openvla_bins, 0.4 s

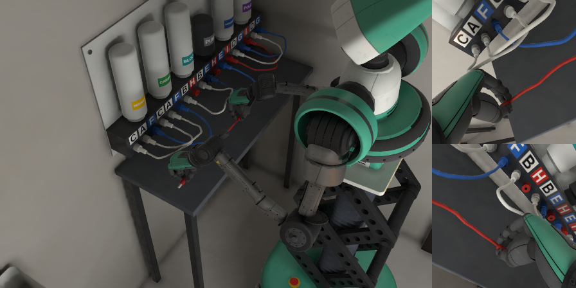R 81 -98 1687, 8 60 80, -84 -40 38, 6, tips 15 35 125, 23 55 126, 7 56 126, -10 41 57, -21 41 52. L -101 107 1503, -3 74 67, 84 39 -38, 6, tips 15 -35 124, 24 -56 126, 6 -57 126, -10 -41 57, -21 -41 52. Base. Camera 1241, -3 -68 -73

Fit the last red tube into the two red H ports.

135 131 123 128 119 121 0 128 128 128 128 128 128 128 128 128 128 128 128 128 128 128 136 130 123 131 136 137 0 128 128 128 128 128 128 128 128 128 128 127 128 128 127 127 128 128 128
